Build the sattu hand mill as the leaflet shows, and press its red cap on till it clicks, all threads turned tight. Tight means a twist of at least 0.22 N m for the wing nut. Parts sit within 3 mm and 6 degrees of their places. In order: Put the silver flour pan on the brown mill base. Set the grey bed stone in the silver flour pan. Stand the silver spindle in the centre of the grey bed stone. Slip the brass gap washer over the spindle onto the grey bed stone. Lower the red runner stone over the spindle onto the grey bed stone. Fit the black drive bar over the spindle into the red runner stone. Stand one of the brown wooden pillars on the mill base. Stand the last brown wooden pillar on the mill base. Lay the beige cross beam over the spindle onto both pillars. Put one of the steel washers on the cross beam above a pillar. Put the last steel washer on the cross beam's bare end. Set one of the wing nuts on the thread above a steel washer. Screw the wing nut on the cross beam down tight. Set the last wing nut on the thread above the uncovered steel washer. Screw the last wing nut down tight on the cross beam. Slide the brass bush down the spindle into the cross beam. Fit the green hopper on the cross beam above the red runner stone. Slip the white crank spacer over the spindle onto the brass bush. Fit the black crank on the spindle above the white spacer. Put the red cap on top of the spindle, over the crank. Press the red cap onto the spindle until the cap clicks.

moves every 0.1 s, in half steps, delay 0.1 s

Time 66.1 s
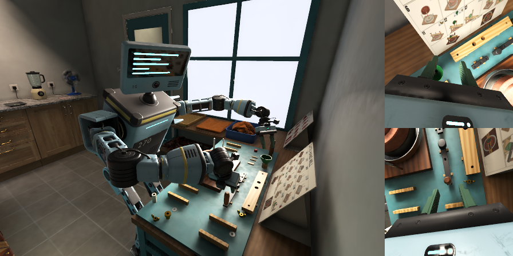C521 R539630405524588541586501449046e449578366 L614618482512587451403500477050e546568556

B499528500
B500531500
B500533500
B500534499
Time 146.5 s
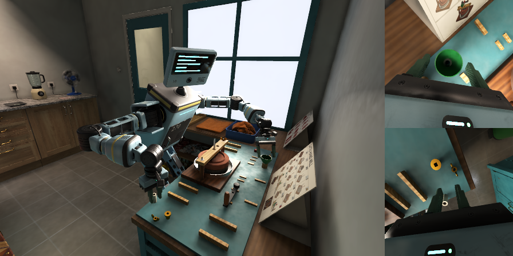C521 R460644399500600501427501432030e389581426 L619641495503588453400500493085e586574588

R491554492
R499534499
hold
R501502501
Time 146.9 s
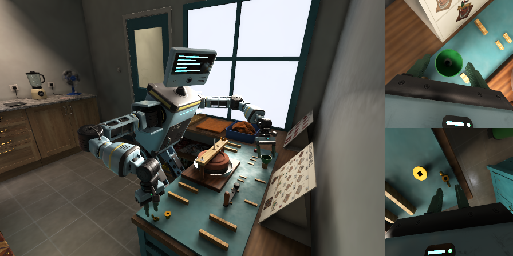C521 R457656395499600501426500433030e390581425 L619641495503588453400500493085e585574588

hold
hold
R500500497500488500500
R499502496500476500500
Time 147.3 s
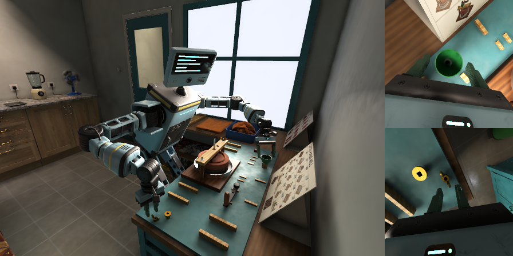C521 R457656396499600501426500433030e390581425 L619641495503588453400500493085e586574588

R497502497500472500500
R499502499500470500500
R497504497500470500500
R499506496500472500500
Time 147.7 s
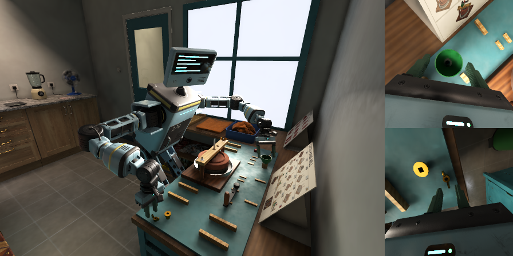C521 R457656395499600501441500419030e390580425 L619641495503588453400500493085e585574588

R497510497500476500500
R499512499500480500500
R500510500500488500500
hold
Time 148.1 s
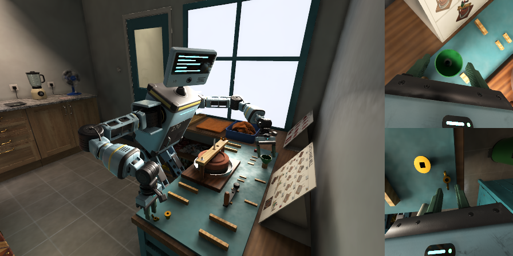C521 R457658394499600501458500409030e390580425 L619641495503588453400500493085e585574588

hold
R500500500500500500470
hold
hold
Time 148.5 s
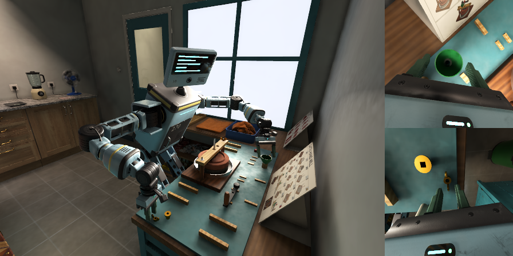C521 R457659394499600501460500408028e391580425 L619641495503588453400500493085e586574588

hold
hold
hold
R500496500
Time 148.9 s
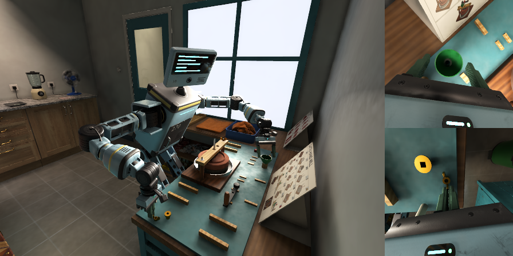C521 R457659394499600501460500408003e391580425 L619641495503588453400500493085e586574588

R501478501
R504456507500498500500
R520440523500494500500
R535430541500490500500
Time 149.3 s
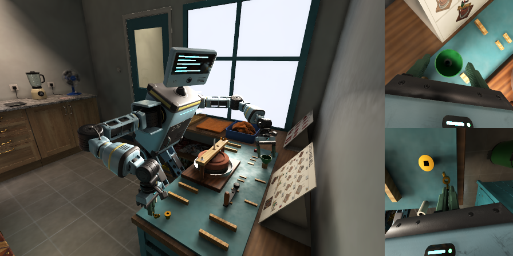C521 R457654395499600500460500408003e389580426 L619641494503588453400500493085e586574588

R548432554500488500500
R554440562501488499500
R555446566503490500500
R555448566501490501500
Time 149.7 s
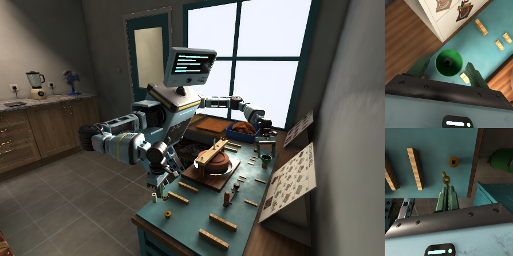C521 R467639406499600500468500405003e392579424 L619641495503588453400500493085e585574588

R558452566500488500500
R561454569500488500500
R560454571500490500500e564476473 Le501500499
R558454569501490499500
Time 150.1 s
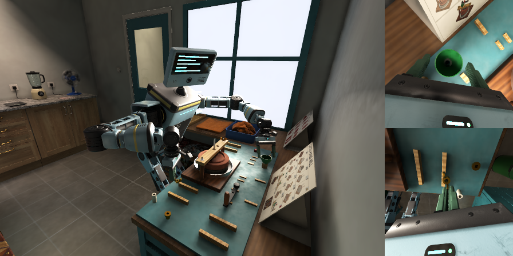C521 R480628421499600500476500403003e403577418 L619641495503588453400500493085e585574588

R561452569501488499500
R560456571501488501500
R561460572501488501500
R561464572500490500500
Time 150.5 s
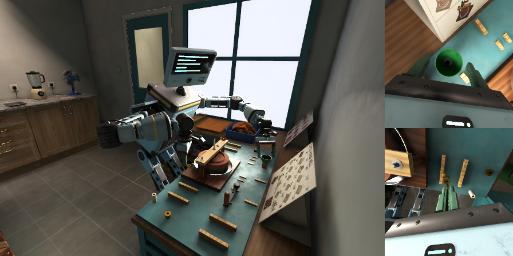C521 R493618437499600500485500401003e420571413 L619641495503588453400500493085e585574588

R562474571501490499500e592468498
R560486568501490499500e585470503
R540510548500492500500
R521528527500494500500
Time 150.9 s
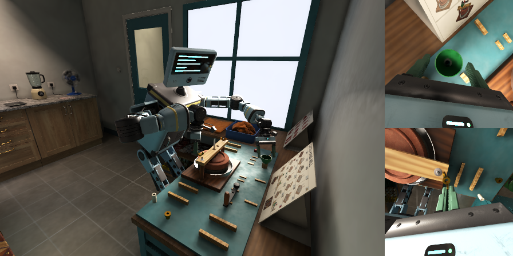C521 R506612452499600500492500400003e441564413 L619641495503588453400500493085e585574588

R507522510
hold
hold
hold
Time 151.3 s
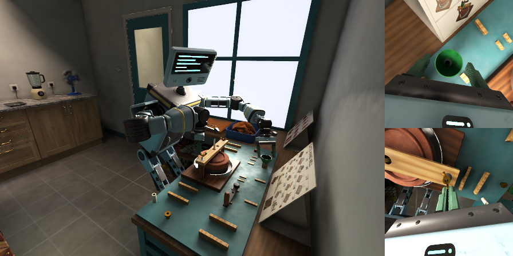C521 R509616456499600500495500400003e445564413 L619641494503588453400500493085e585574588

R496500499501502507500
R494498497501504513500
R497498500501504510500
R499500501
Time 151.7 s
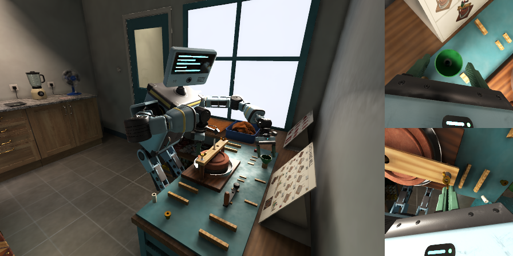C521 R508616456494600501494501400003e447564413 L619641494503588453400500493085e585574588

R500510500
R499516499
R500512500
R500504500
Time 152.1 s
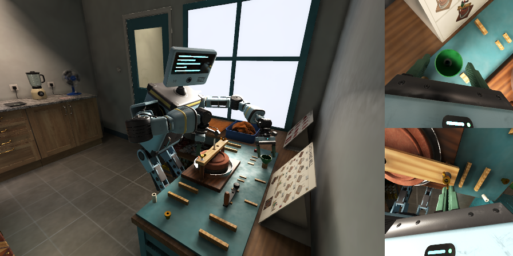C521 R508618456492600501493501400003e447565413 L619641495503588453400500493085e585574588

hold
hold
R500506500499500501500
R500512500
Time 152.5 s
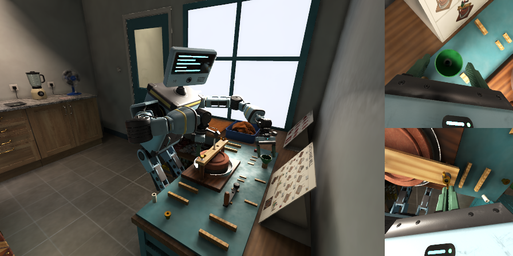C521 R508619456492600501493501400003e447565413 L619641495503588453400500493085e585574588

R500510500
R500504500500502500500
R501502504500512500500
R503502506500522500500
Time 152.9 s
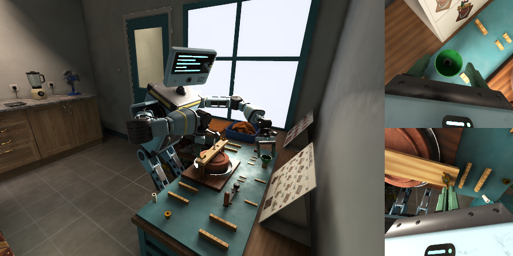C521 R508620456492600501491500400003e448566413 L619641495503588453400500493085e585574588

R501502507501530501500
R503502508500536500500
R504502507500536500500e501492501
R504502507500536500500
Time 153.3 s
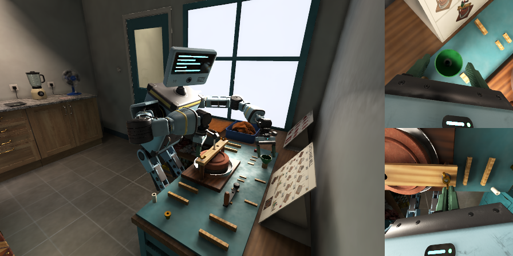C521 R508620457492600502467500405003e448566413 L619641495503588453400500493085e585574588

R504502507500536500500
R504502507500536500500
R506502506501536499500
R506502506501536499500
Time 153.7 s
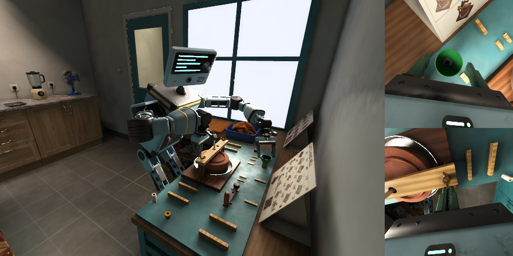C521 R509620458493600504443499418003e449565413 L619641495503588453400500493085e585574588

R506502506500536500500
R506502506500532500500
R503502503500518500500
R501502501500506500500
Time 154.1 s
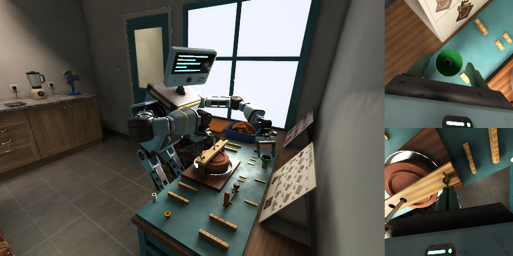C521 R510620460494600506425500434003e449565413 L619641495503588453400500493085e585574588

hold
hold
R500502500500500500540
R500502500500500500540
R500502500500500500540
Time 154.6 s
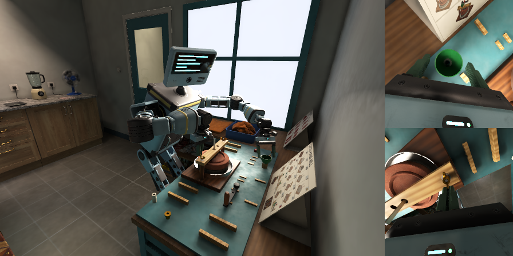C521 R510620460494600506424499435004e449565413 L619641495503588453400500493085e585574588

R500500500500500500528
hold
hold
R507500496499498499500
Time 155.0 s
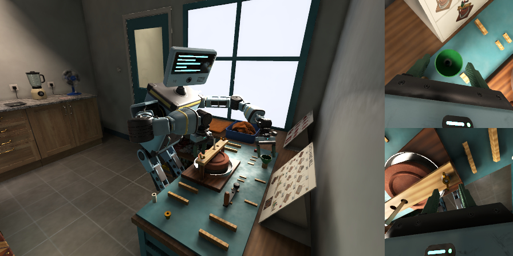C521 R510620460494600506424499435046e449565413 L619641495503588453400500493085e585574588

R517500491494496494500
R523500486493496493500e510492504
R523500486493496493500e510492504
R510502501494492494500e508496503
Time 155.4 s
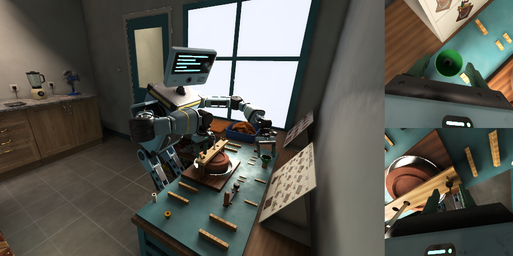C521 R513620458497600503425500433046e450564414 L619641494503588453400500493085e585574588

R493500530497484497500e511496503
R489500545500478500500e520492506
R504500544500478500500
R524500530500478500500
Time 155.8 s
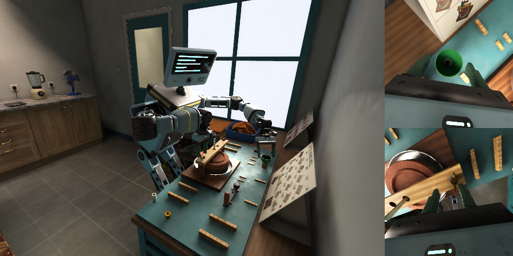C521 R513621463499600500433500426046e453563414 L619641495503588453400500493085e585574588

R540502511501478501500
R544502490500478500500
R538500473501476499500
R523500463501476499500
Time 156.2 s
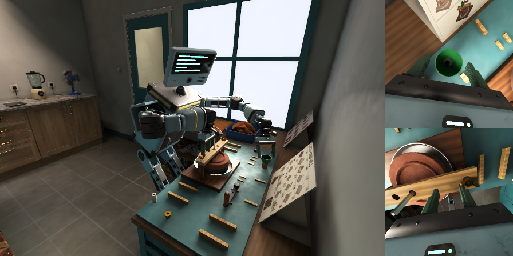C521 R520621465499600500447499415046e461563416 L619641495503588453400500493085e585574588

R498502459500478500500
R476500468499478499500
R455500480499478499500
R445500499500478500500
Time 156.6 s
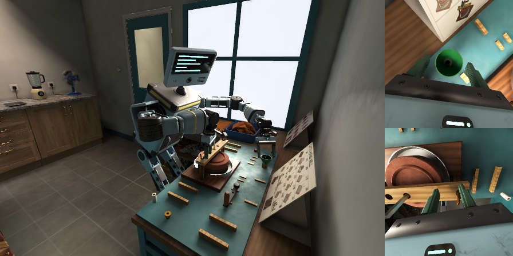C521 R521621458499600500462500407046e457565415 L619641495503588453400500493085e585574588

R443500517500478500500
R456502533499478501500e483492497
R477500540499478501500
R503500540501478501500
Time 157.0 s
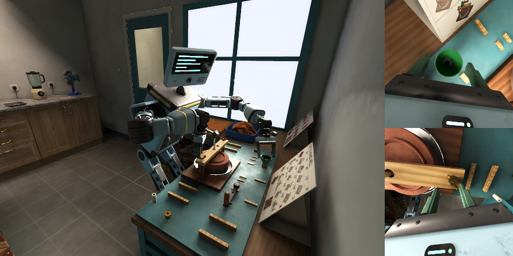C521 R510621461500600500479500402046e449565413 L619641494503588453400500493085e585574588

R524500532501478501500
R541500518500476500500
R548500500500476500500
R540500483501478499500
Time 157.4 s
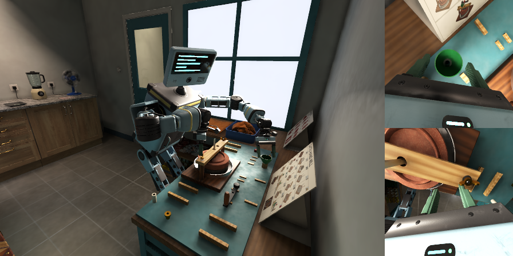C521 R513621467499600500496500400046e457564415 L619641494503588453400500493085e585574588

R523502466500478500500
R498500459500478500500
R477500460500478500500
R457500469500478500500
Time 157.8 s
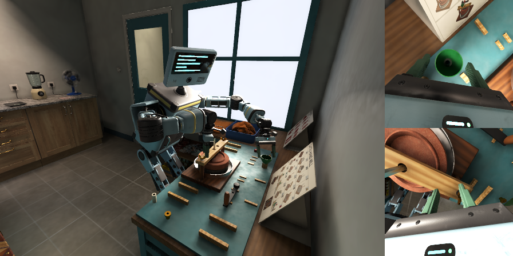C521 R518621461499600500514501401046e457565415 L619641495503588453400500493085e585574588

R443502483499478499500
R443502503500478500500
R455500520500478500500e473498499
R477500534500478500500e503492503
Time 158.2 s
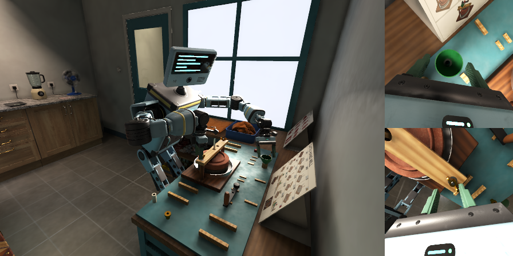C521 R508621458500600500531500405046e445567412 L619641494503588453400500493085e585574588

R502500541500478503500e533492504
R523500537500476503500e550494507
R538500527500476500500e552496510
R544500510501478499500e540498508
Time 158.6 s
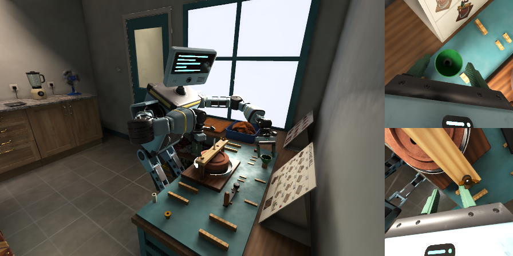C521 R507621465499600500547500412046e450566413 L619641494503588453400500493085e585574588

R540500489500478500500e521498504
R524500467500478500500
R503500455501478499500
R483500452501478499500
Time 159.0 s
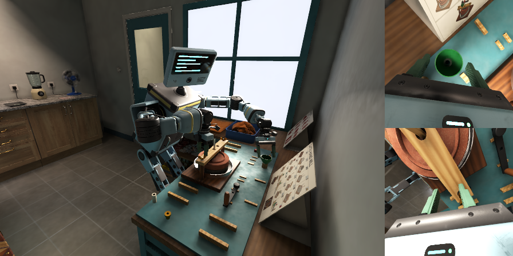C521 R514621465499600500560501420046e455566414 L619641495503588453400500493085e585574588

R463500455499478499500
R452502469497478500500
R450502490499478501500
R460500511500478500500
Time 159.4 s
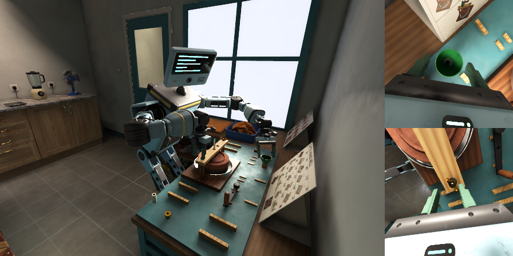C521 R508621455500600500574500433046e444568412 L619641495503588453400500493085e585574588

R475500531500478500500
R494500542501476501500
R517500545501476501500e550490504
R531500534500478500500e554488508
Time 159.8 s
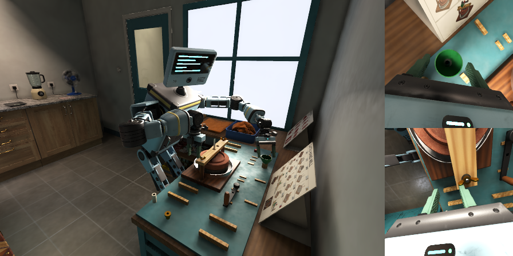C521 R503621460500600500585500447047e442569412 L619641494503588453400500493085e585574588

R541500515500478500500e547492507
R538500490500478500500
R528500466500478500500
R513500450500478500500
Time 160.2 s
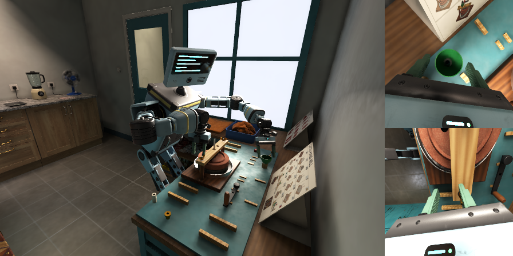C521 R510621463499600500593501462046e452567413 L619641495503588453400500493085e585574588

R494502443500478500500
R494504460499482499500
R511510494
R521512515
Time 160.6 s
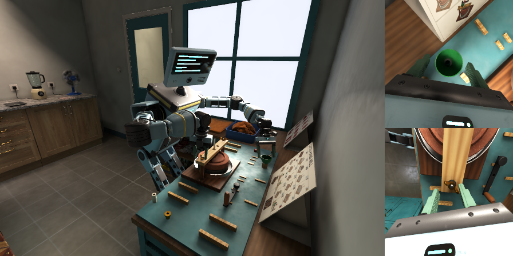C521 R511622453499600500597501478046e446569412 L619641495503588453400500493085e585574588

hold
hold
hold
R499500501500500500460
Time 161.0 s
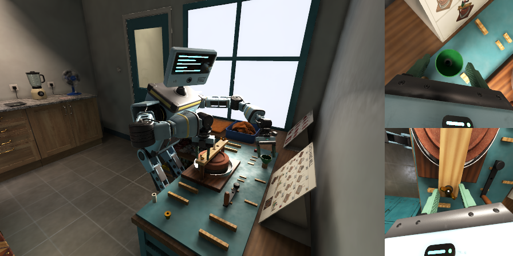C521 R514623455499600500598501478046e450570413 L619641495503588453400500493085e585574588

R501500501500500500460
R500500500500500500460
hold
hold
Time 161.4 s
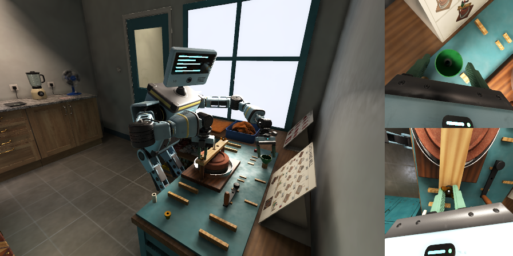C521 R514623455499600500598501478016e450570413 L619641495503588453400500493085e585574588

hold
R500500500500524500500
R500500500500564500500e501492501
R500500500500592500500
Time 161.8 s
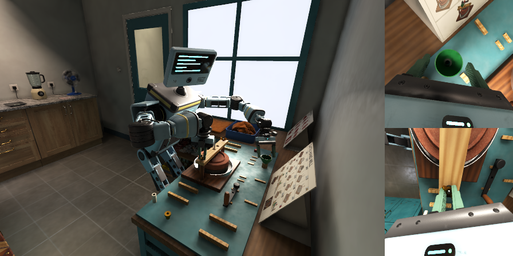C521 R514623455499600500596501471015e450570413 L619641495503588453400500493085e585574588

R500500500500600500500
R500500500500600500500e500494500
R500500500500600500500
R500500500500602500500
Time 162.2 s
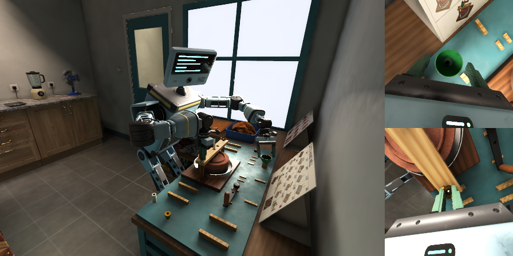C521 R514623455499600500552500415015e450568413 L619641494503588453400500493085e586574588

R499500501500602500500e499494499
R499500501500602500500
R499500501500600500500
R499500501500600500500e500494500
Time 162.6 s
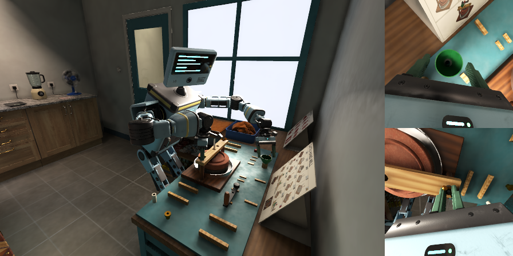C521 R514623455499600500477500403015e450567413 L619641494503588453400500493085e585574588

R500500503500602500500
R500500503500580500500
R500500503500538500500
hold
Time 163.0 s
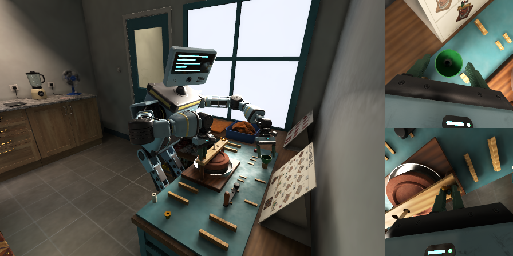C521 R514623455499600500421499439015e450566413 L619641494503588453400500493085e585574588

hold
R500500503501504499535
hold
hold
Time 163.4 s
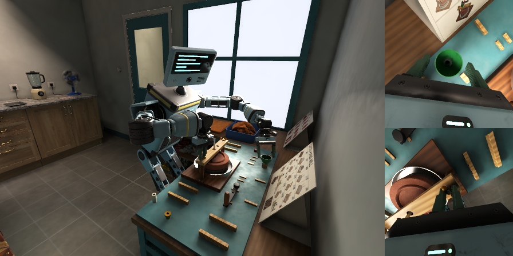C521 R514623455499600500418499442016e449567413 L619641494503588453400500493085e585574588

hold
hold
hold
R500496500
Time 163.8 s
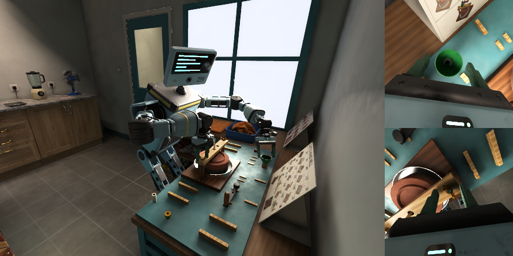C521 R514623455499600500418500443050e449567413 L619641495503588453400500493085e585574588

R500478500e497484503
R497460494
R482458470496494499500
R466468444493488496500
